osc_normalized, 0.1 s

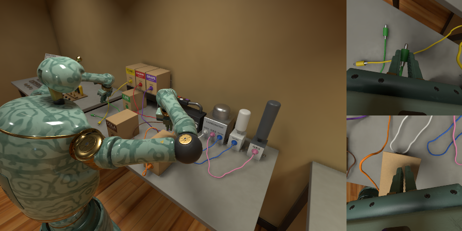R 489 -263 219, 27 10 -96, 41 -91 2, 6. L 552 449 120, -11 40 -91, 97 26 -1, 16. Base. Camera -97 -701 732, 70 50 -51, 60 -80 4

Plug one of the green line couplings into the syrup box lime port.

[0.000, 0.000, 0.000, 0.000, 0.000, 0.000, 0.85, 0.000, 0.000, 0.000, 0.000, 0.000, 0.000, 1.00, 0.000, 0.000, 0.000]
